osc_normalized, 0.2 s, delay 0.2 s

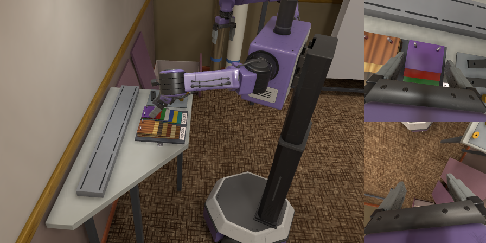R 383 -291 257, 0 0 -100, 62 79 0, 94. L 527 195 59, 54 22 -81, 38 -92 0, 94. Base. Camera -114 1199 935, 34 -70 -63, -89 -45 2

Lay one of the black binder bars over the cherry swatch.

[0.000, 0.000, 0.000, 0.000, 0.000, 0.000, -1.00, 0.096, -0.151, 0.011, -0.260, 0.070, 0.393, -0.28, 0.000, 0.000, 0.000]
